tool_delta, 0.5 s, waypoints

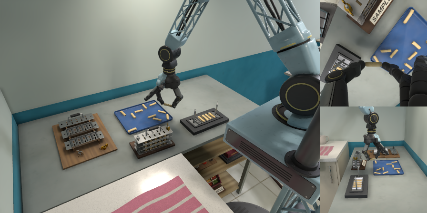R 48 633 983, 0 100 0, -88 0 47, 46, tips 0 -36 176, 30 117 164, 0 34 178, -30 120 162. Base. Camera 1590, 1 56 83, 100 -1 0

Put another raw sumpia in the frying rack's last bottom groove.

R456395461501500548496t500501500i500503496m500498500r500501499 B500500500
